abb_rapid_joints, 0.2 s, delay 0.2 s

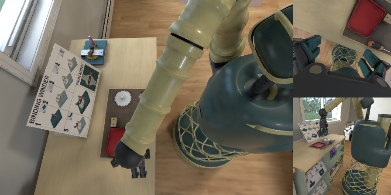R joints 163 -9 46 110 -8 -53 51, 501 194 941, 0 0 -100, 0 -100 0, 112. Torso joints 405. Base. Camera 417 233 1668, 5 -37 -93, -99 7 -8
MoveAbsJ [162.9,-8.5,46.0,109.5,-8.0,-52.8,51.1], vmax, fine, tool0;
g_MoveTo 111.9;
Set_torso [405.0];
Set_base [0.0,0.0,0.0];

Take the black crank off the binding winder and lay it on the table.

MoveAbsJ [162.9,-8.7,46.0,109.4,-8.0,-52.9,51.1], vmax, fine, tool0;
Set_base [0.0,0.0,-4.5];
